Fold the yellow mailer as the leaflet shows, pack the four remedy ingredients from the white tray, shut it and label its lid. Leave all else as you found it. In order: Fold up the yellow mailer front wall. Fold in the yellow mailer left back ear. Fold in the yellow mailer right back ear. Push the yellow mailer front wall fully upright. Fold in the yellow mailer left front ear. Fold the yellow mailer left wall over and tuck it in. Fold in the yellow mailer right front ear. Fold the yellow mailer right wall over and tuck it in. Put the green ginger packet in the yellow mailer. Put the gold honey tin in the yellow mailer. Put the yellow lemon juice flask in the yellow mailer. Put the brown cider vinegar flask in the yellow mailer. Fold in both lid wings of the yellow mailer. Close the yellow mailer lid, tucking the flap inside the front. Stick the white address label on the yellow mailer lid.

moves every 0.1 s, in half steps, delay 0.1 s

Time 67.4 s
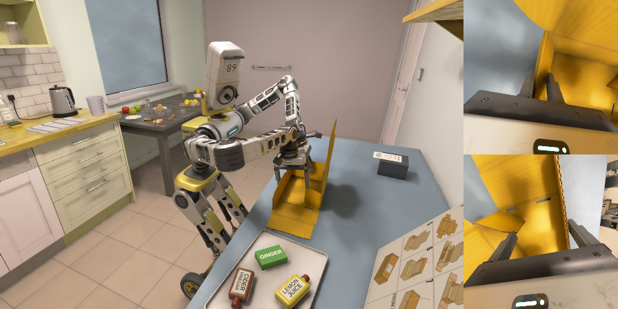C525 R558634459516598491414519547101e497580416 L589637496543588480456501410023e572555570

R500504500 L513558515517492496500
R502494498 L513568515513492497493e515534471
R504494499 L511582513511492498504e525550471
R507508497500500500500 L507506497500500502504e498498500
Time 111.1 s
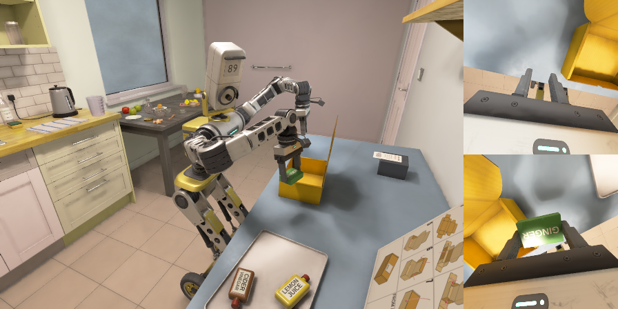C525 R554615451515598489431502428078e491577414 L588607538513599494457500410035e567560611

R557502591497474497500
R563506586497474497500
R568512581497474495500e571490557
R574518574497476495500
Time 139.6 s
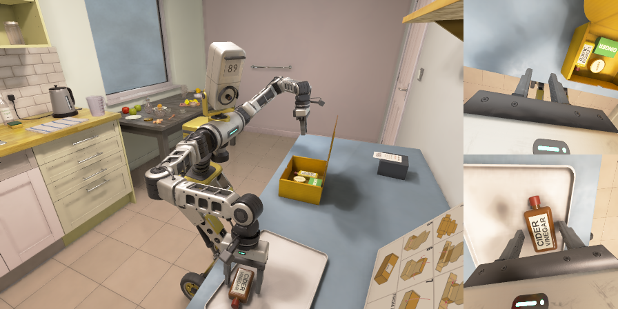C525 R503645359495599485406500533071e446595406 L588607537513599494457500410035e567560611

hold
hold
R500500500500500500497
hold
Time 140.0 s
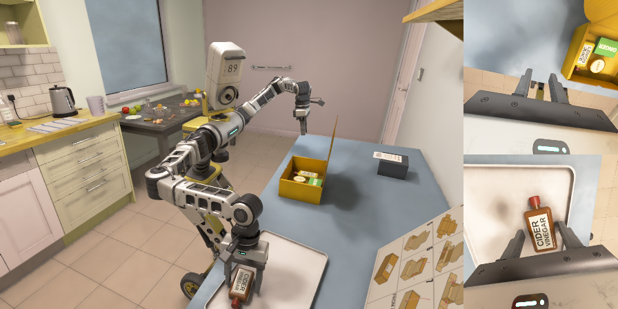C525 R503645359495599485406500533065e446595406 L588607537513599494457500410035e567560611

R500500500500500500497
hold
R500500500500500500497
hold
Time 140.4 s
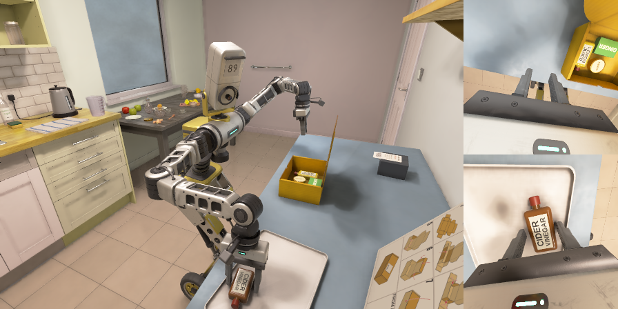C525 R503645359495599485406500533059e446595406 L588607537513599494457500410035e567560611

R500500500500500500497
hold
R500500500500500500497
hold
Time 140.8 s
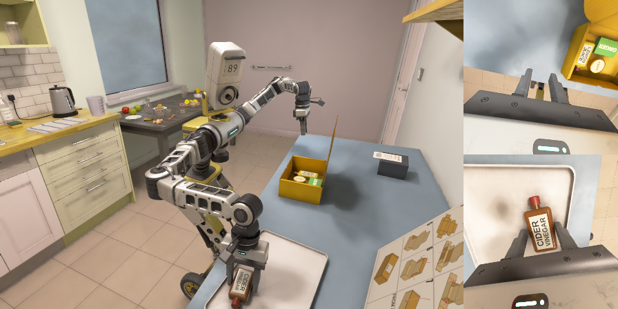C525 R503645359495599485406500533053e446595406 L588607537513599494457500410035e567560611

R500500500500500500497
hold
R500500500500500500497
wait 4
R500472500
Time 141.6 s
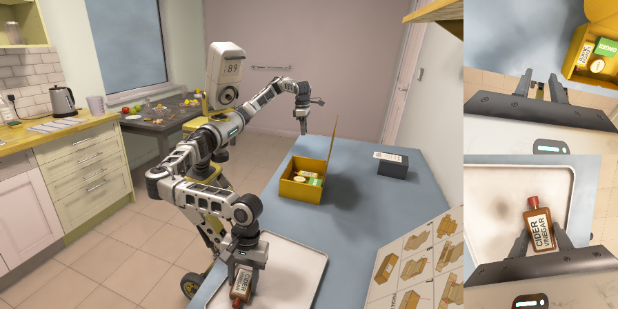C525 R503645359495599485406500533048e446595406 L588607537513599494457500410035e567560611

R501442504500498500500
R514426522500490500500
R527428545500482498500
R544444569499474496500e500486502
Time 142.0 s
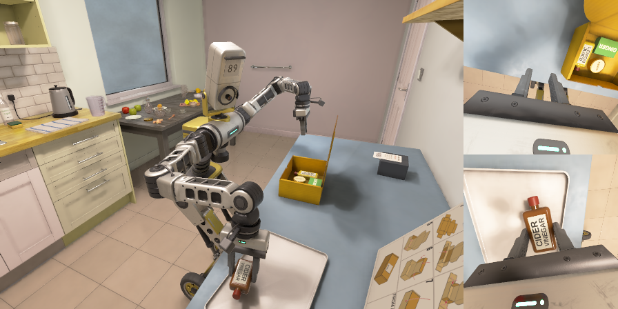C525 R505633362496599485404500528048e446593406 L588607537513599494457500410035e567560611

R552460588499468496500e502486500
R555470594501464496500e508486500
R554474596501462496500
R554476598501462496500
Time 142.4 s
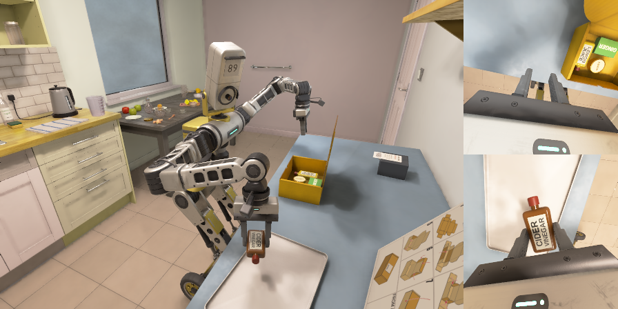C525 R516625380503599484400503505048e448590406 L588608537513599494457500410035e567560611

R553476600500464498500
R551478600500464498500
R552480598500462498500
R552482598500462498500
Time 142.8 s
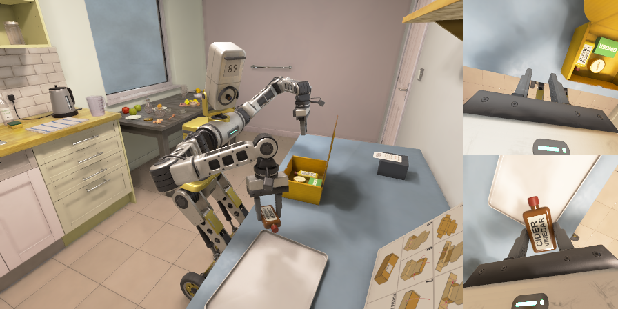C525 R528619404509599486404505474048e455587406 L588607537513599494457500410035e567560611

R553484600498462500500
R553486600498462500500e562470506
R553488600500464500500
R554490598500464500500
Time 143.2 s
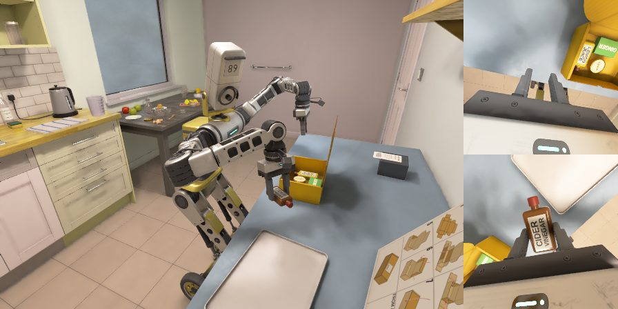C525 R538616422513598487413505451048e468582407 L588607537513599494457500410035e567560611

R556496599498462502500
R558500597498462502500
R558502597500462502500
R559506595500462502500e586482538
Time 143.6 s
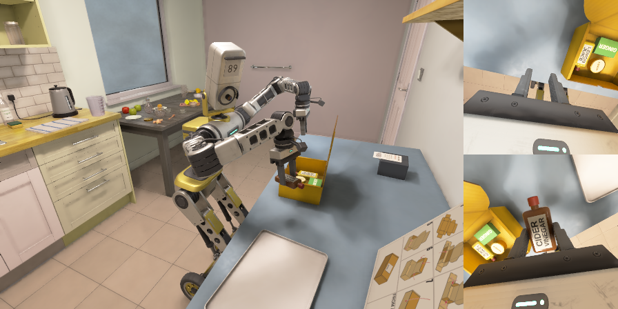C525 R551616443515598489430503429048e486578411 L588607537513599494457500410035e567560611

R561512594499464504500e584484544
R562524590499466504500
R556540580499468504500
R536568551500478502500
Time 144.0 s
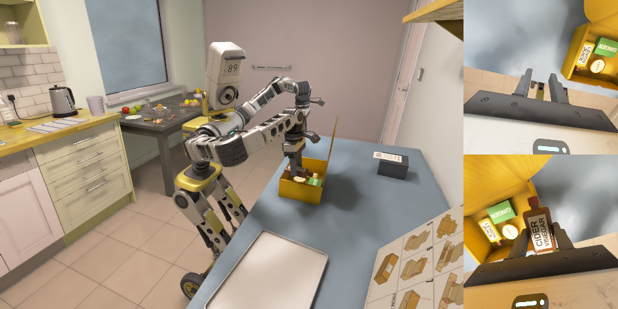C525 R564620463514599492451500413048e504577421 L588607538513599494457500410035e567560611

R516594522500490500500
R503598505
R500584500
R500560500
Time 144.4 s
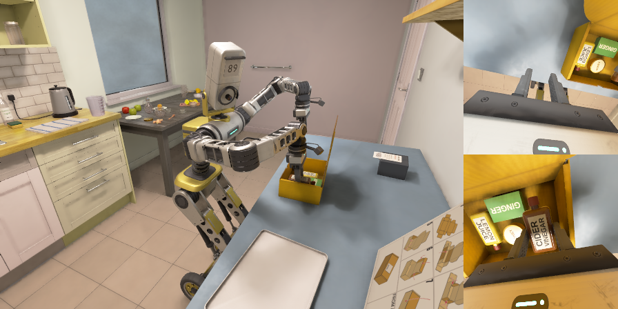C525 R567638468514599493457500409048e508586421 L588607537513599494457500410035e567560611

R500538500
R498518498
R500506498500500500507
R500500500
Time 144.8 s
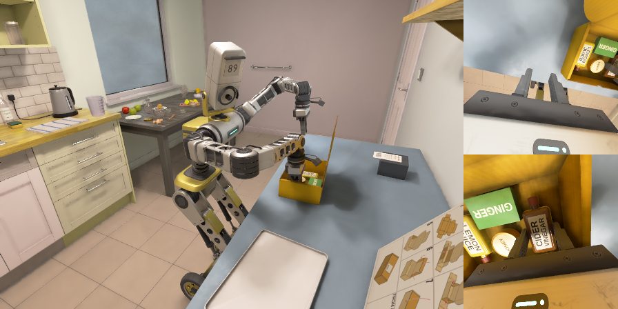C525 R567645468514599493457500410051e508589421 L588607537513599494457500410035e567560611

hold
hold
R500500500
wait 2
R500466500 L505484479495514495500
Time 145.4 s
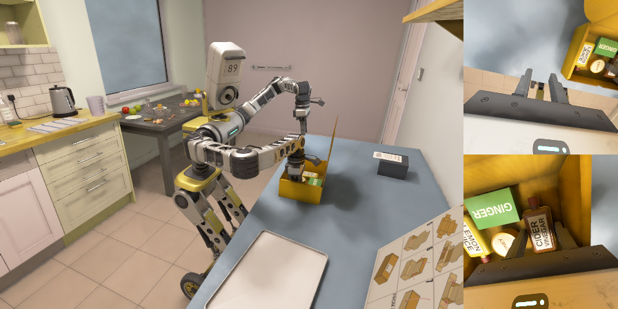C525 R567645468514599493457500410055e508588421 L588607537513599494457500410035e567560611

R500430500e493460503 L512466458492528490515
R500404498500498498500 L514458448490536488500
R499396494498496498500 L514460448489536487500
R495398478499486494500 L514460448489536487500
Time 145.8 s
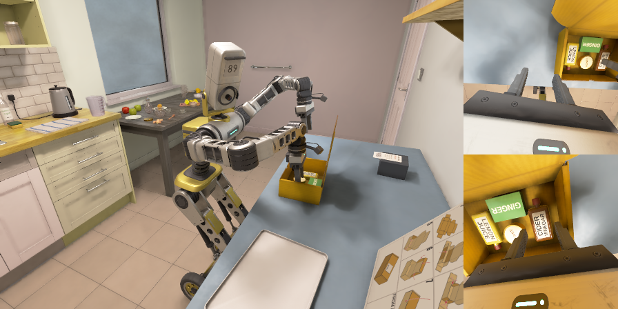C525 R567627467515599493459500409055e506579422 L591600528518597484437499422050e568558607

R491406465498474489495 L513460450489534487500
R488416454497468487500 L512460447489534487500
R488422452497466485500 L511462451490532488500e502490480
R488424452497464485500 L507476469494520492500
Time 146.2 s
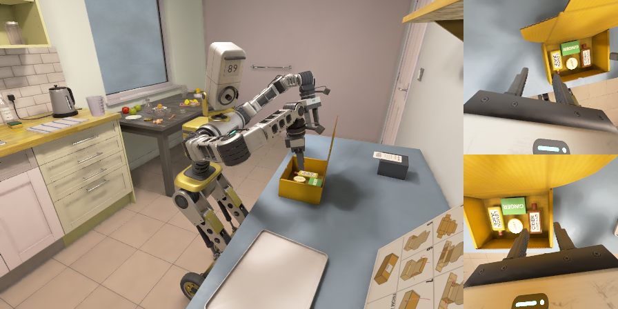C525 R565608459526597496479501402050e497575417 L593591517521593471420500440050e570557602

R488424452497464485500 L502490490497508497500
R488424454497466485500
R489430457497468485500
R492456472498480491500
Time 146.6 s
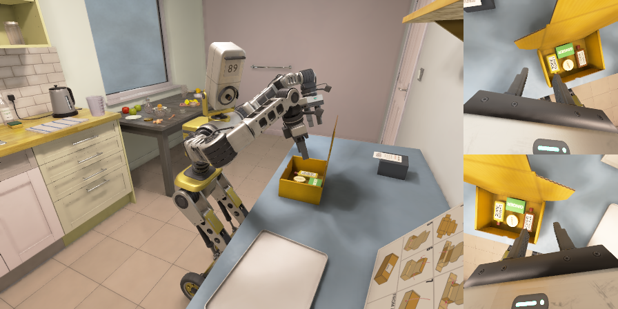C525 R562592449537593502505501400050e487574413 L594590516521593469418500443050e570557601

R498484491498492498500
R502500500 L502502500
hold
hold
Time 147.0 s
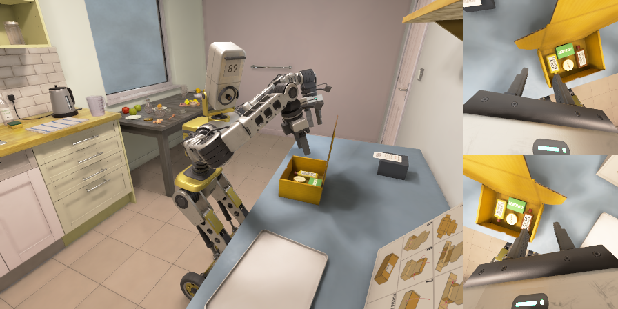C525 R562590448538593503509500400050e487573413 L594590515521593469418500443050e570557601

hold
R540496484500498500513e522494511 L537496480500510500500
R579490469e548488525 L575490457500520500500
R599490463500496500500e562488534 L596492448500524500500
R592496465e560492536 L586494454500522500500
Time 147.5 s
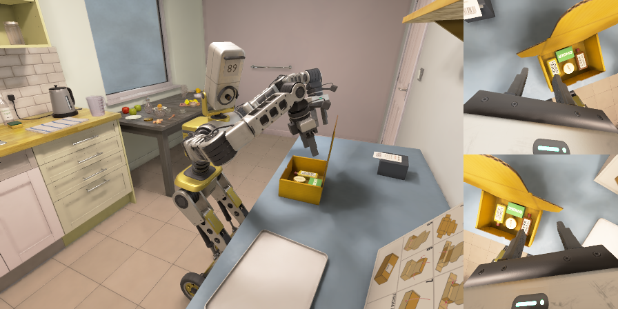C525 R575589442537593504510500401063e495572417 L606589508517593467412500453050e573558592

R556518480 L551518473500514498500
R518546494 L516546491
R498562502 L500562502
R496562501500500500477 L495562503498498500490
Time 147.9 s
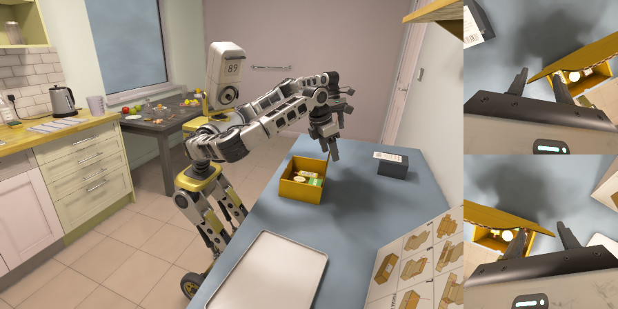C525 R582595440537593504511500401063e498575418 L613595505516593466409500459050e577562588

R496542501 L497542503498484500500
R494514501500502500477 L497514503500470500488e493488505
R487508503500516500500 L488500506500464500500e487478503
R482508506500530500490 L484502509500462500490e487478505
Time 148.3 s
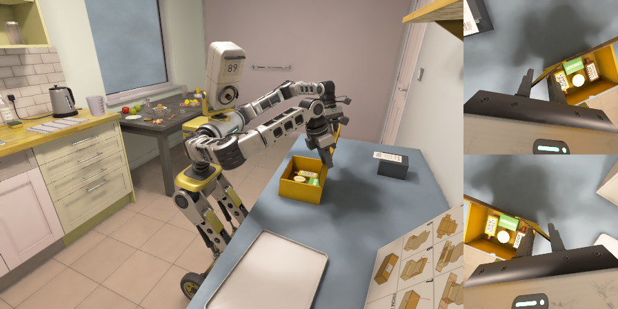C525 R580601441538592503507500400029e496577416 L611601506522592469418500443028e576562590

R476508515500538502500 L474502506500462500500
R475508519499540504490 L470502506502460500490
R481506531499540504490 L464502494504460501490
R487506532499542504494 L468502489504458501494
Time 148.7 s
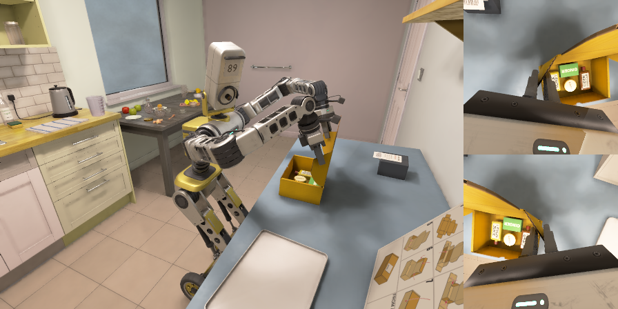C525 R576600445539592495485501401012e496575417 L605601506528592473433499426012e573557590

R495506532499542504494 L473502484504460501495
R500506518497544503500 L486502491504458501500e484472462
R502506511499542504500 L490500490504458501500
R504506509499540504500 L492500490503460503500
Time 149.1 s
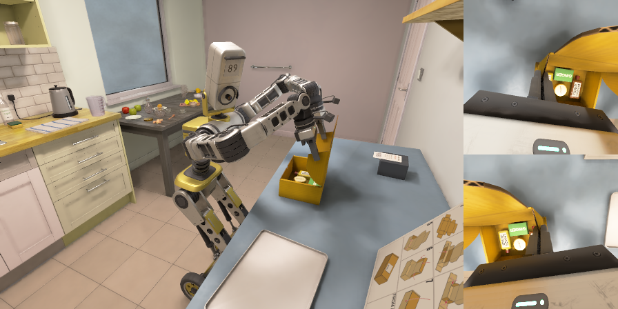C525 R576601452536592484457501410003e500571421 L600601502535592483457500410003e570552582

R504506509501540504500 L494500488502462502500
R504506509501538504500 L496500489502464502500
R503506505502524502500 L497500493500476502500
R498506500502508502540 L500500500500494502540
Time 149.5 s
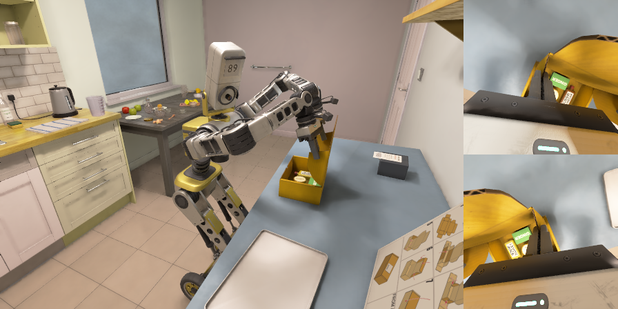C525 R577601454530592474435500424003e505569425 L599601500538592494483500401003e568549575

R493506486502488502540 L505500513500514502540
R488504471502472502540 L513502525500530502540
R485500466502464502536 L515500532500538500533e510514558
R485500468502464500500 L515500532500536500500e507514553
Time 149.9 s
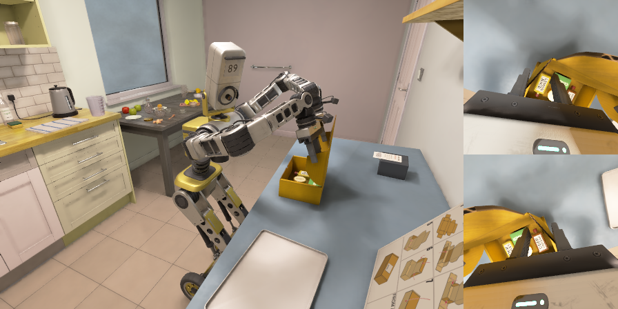C525 R575601449532592479445500416043e500571421 L601601504536593488470500405071e570552583

R490500479500478500500 L510500521500522500500
hold
R500498500
L500500500
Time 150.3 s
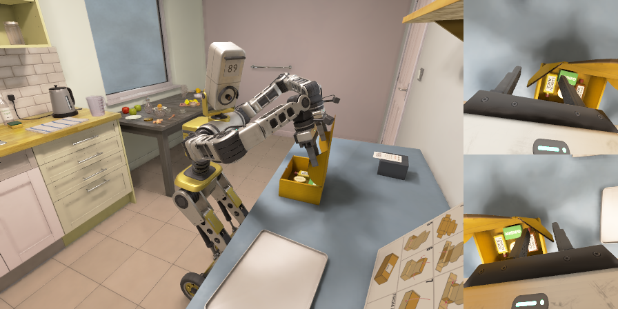C525 R573601446534592483457499410076e497573418 L603601507534592484457500410076e571553587

hold
hold
R500454500e501474513 L505454507
R502408502502500502460e506452526 L507418514500498502500
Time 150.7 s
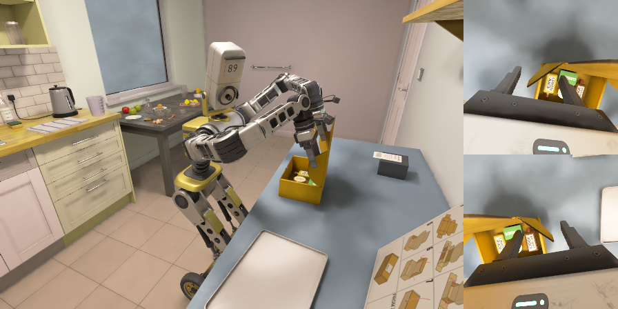C525 R574598446534593483457499410076e497571419 L603598508534593484457500410076e570552587

R506390520503500505460 L506434518499486506500
R516400536506500512460e536436566 L508478518497472512500
R523406544507500516464e534424588 L512500519495466513500
R525408543505500513500e535428598 L510500519495464513500
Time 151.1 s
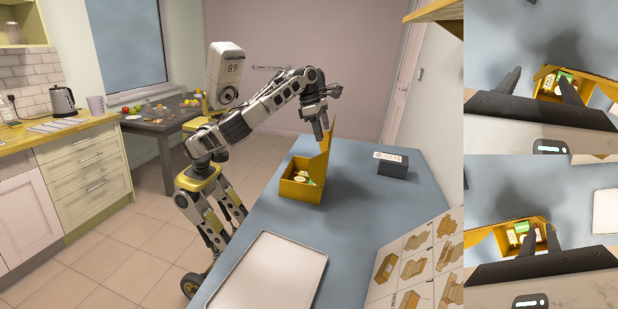C525 R577573453526596487457500410000e503557432 L605590512529595488476495403076e568550587

R541436528503500507500e543458592 L507500516495468511500
R561472512502500502500 L508502510496474509500
R567492503 L508502510498476510500
R543498501 L507500514497472512500
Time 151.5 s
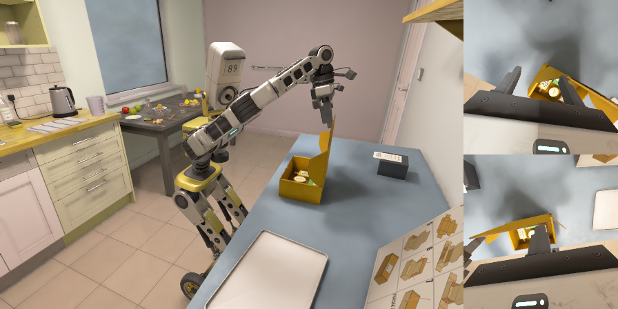C525 R587567456523597489457500410000e514551452 L607590514525596490494492401076e569550586

R516500500 L507500516495466513534
R503500495 L509500516495464513500
L509500516495464513500
L509502516495464513500e498498498
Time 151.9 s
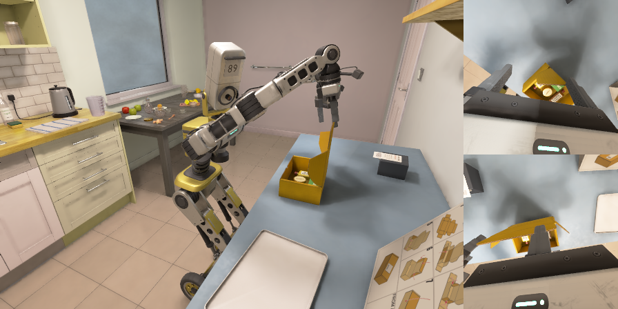C525 R589567456524596488457500410000e516552454 L608589518517598492521489403110e569551586

L509500516495464513500e498498498
L509498514495466513500e500500498
L509500514495466513500
L509500514495464513500
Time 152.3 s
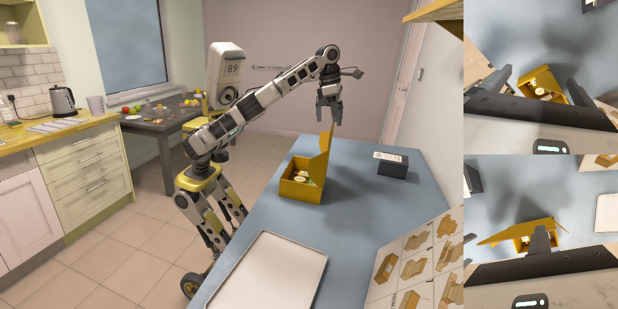C525 R589567456524596488457500410000e516552454 L610589521510599492547489412110e569551586

L509500514495466513500
L506500510498480508500
hold
L498500500500500500500
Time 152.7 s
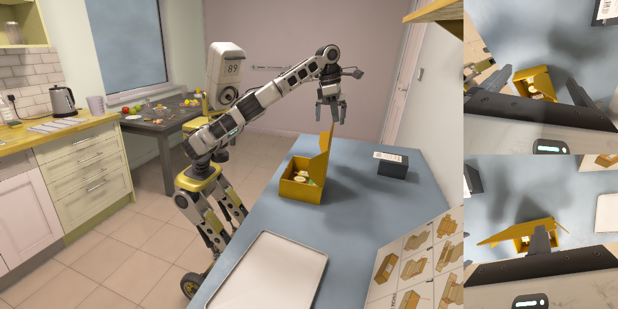C525 R589567456524596488457500410000e516552454 L611589523505600492561491421110e570552586

hold
R500502502 L500500500500498500500
R493504503 L498508500499492504500
R489508504 L497518497499484506500
